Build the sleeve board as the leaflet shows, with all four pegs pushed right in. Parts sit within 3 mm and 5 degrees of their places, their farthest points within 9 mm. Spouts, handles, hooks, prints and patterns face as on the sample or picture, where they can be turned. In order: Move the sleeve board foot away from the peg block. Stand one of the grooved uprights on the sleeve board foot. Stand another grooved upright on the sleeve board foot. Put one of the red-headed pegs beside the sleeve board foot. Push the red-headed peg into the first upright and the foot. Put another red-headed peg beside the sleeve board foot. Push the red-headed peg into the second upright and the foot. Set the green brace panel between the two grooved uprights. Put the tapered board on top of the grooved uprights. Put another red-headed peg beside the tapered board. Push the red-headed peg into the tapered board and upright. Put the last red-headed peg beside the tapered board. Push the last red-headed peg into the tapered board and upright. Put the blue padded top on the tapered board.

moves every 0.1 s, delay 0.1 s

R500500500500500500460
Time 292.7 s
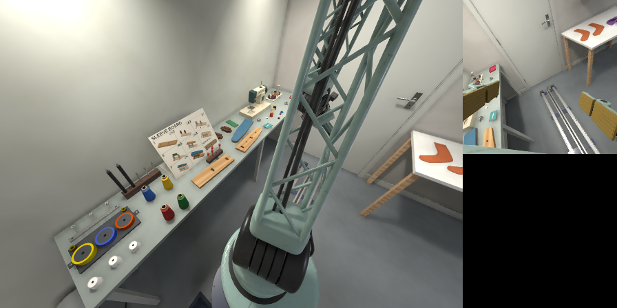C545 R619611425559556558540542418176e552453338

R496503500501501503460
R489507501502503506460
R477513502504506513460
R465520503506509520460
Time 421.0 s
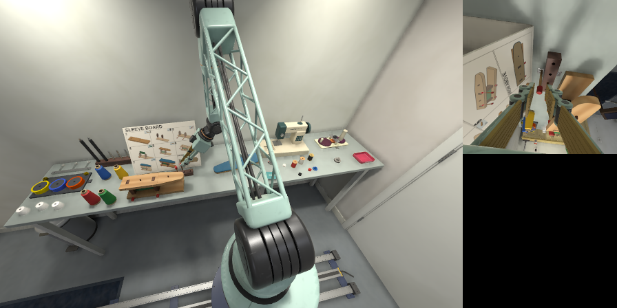C545 R427690422437576488518500402028e488510408

hold
R500502500
R500500500
hold
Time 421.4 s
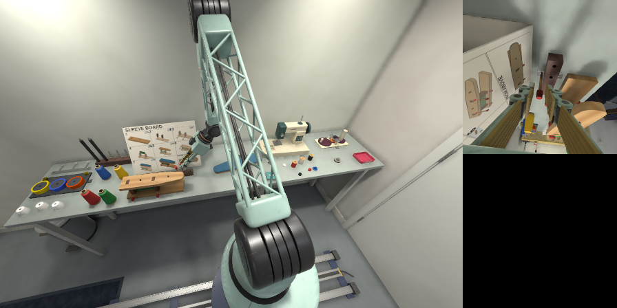C545 R426693422437576488518500402028e486513409

R500500500500500500472
hold
hold
hold
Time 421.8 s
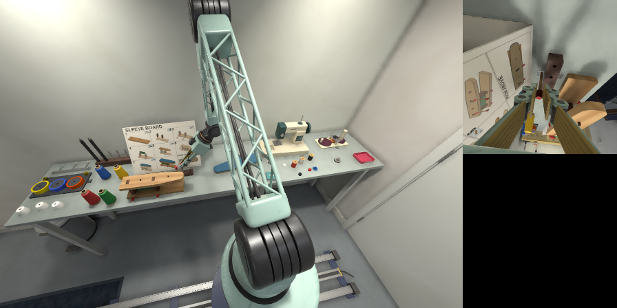C545 R426693422437576488518500402014e486513409

hold
hold
R500499500
R500495500
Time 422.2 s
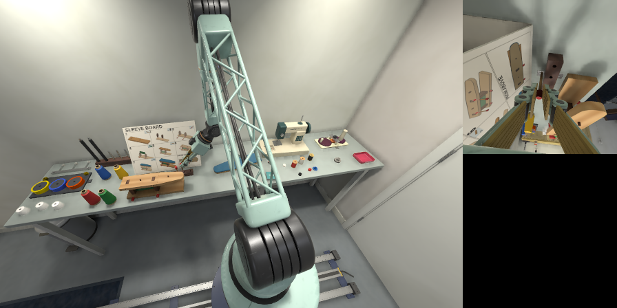C545 R426693422437576488518500402013e486513409

R500489500
R500484500
R500481500
R500484500500499499500
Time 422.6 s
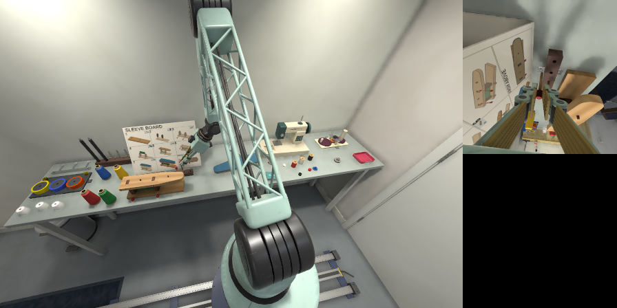C545 R426689422437576489518500402013e487509407

R499488499501499498500
R498489496505497493500
R496487492509495487500
R495486487513492481500
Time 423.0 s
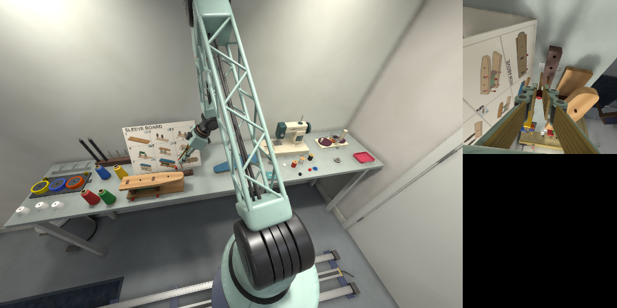C545 R425682421442581490522504402013e486502401

R494488485516490478500
R492488482517490478500
R492489479517489480500
R491490479516488482500
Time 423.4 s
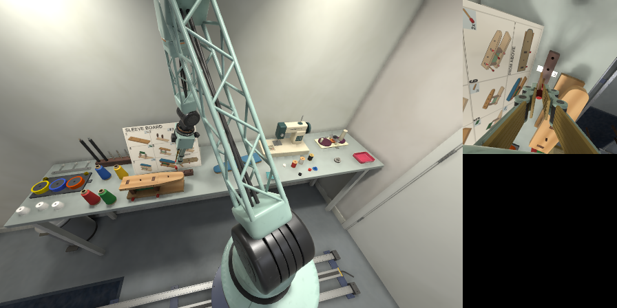C545 R423678415464593502536516408013e471487380

R491492478514489484500
R492494477513489485500
R490494476513487486500
R490496472514486486500
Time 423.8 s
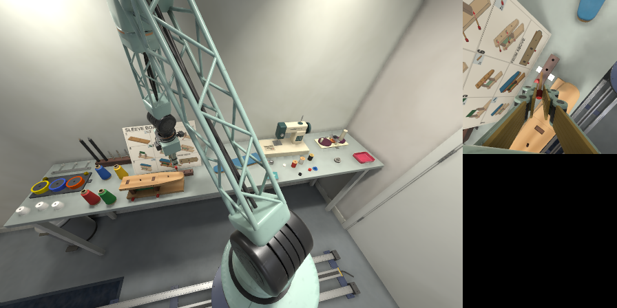C545 R419673405487597521558524422013e457479361

R488495473515485487500
R485495471515484487500
R487497467513484486500
R486497467513484487500
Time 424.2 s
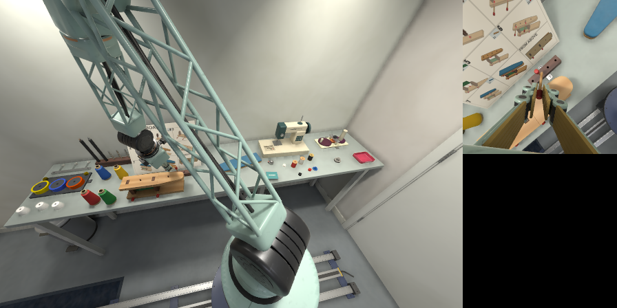C545 R413670393498592539579526444013e442479344

R486498466513483489500
R485500465512483490500
R485502463512484490500
R486505461511484490500
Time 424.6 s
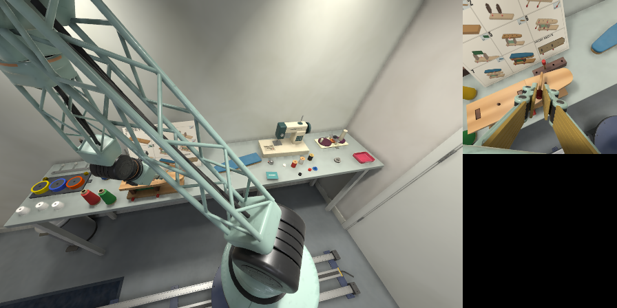C545 R407669378500583556593520471013e427482326

R486508459511483490500
R486512458511482491500
R486517459512481491500
R487522466512482492500
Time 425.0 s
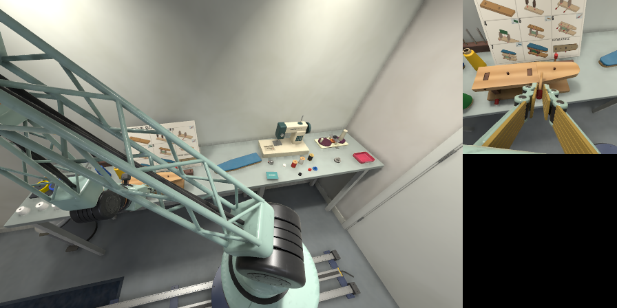C545 R401672362496574567599510495013e409492305

R491524480509487494500
R494523493505492496500
R497517501
R499510503
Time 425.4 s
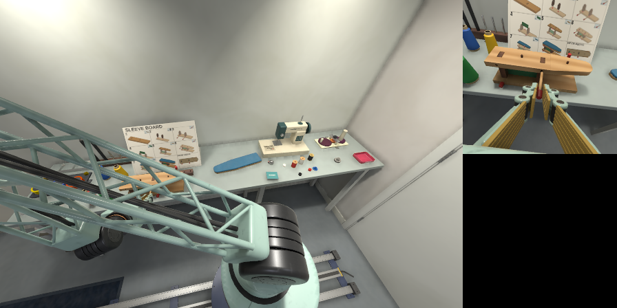C545 R397682353488564576599500516013e392511290

hold
R501501501
hold
hold
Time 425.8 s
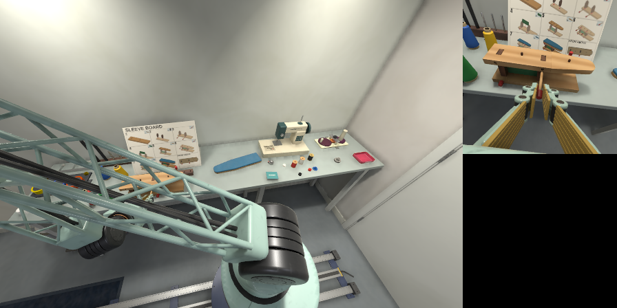C545 R397685354487565575599500517013e391513291

R500500503
R500500506500499500500
R499501506
R499500504
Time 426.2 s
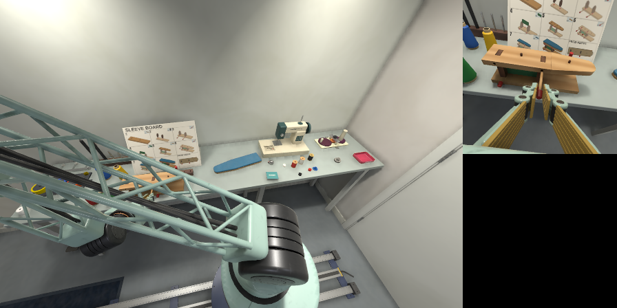C545 R397685355487565575598500517013e391513293

R499500504
R500500506
R500500506500499500500
R500500506500498500500
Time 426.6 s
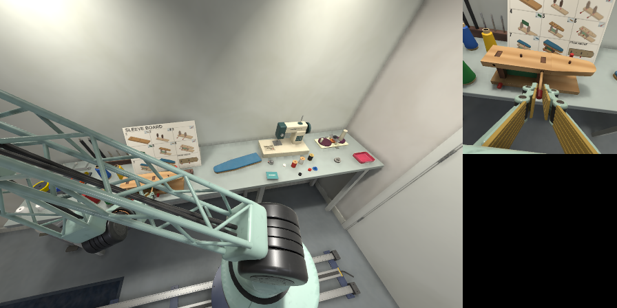C545 R397685357487565575598500518013e391513296

R500500501
R500500498500501500500
R500500497
hold
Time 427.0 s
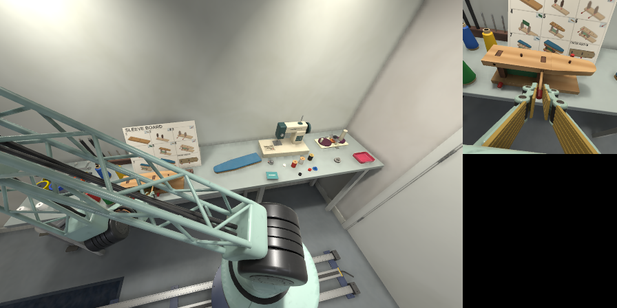C545 R397685358486565575598500518013e391513297

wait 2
R500500499
R501500497500499500500
R502500496
R501500497500499500500
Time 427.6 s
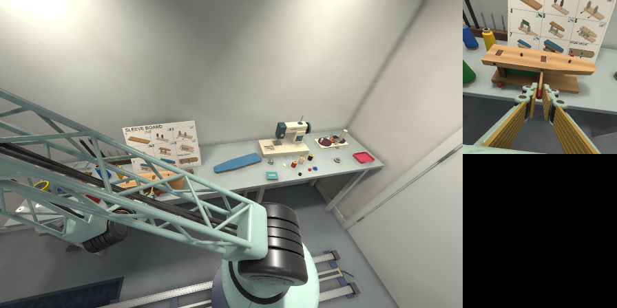C545 R397685357486565575598500519013e391513296

R500501499500499500500
hold
hold
hold
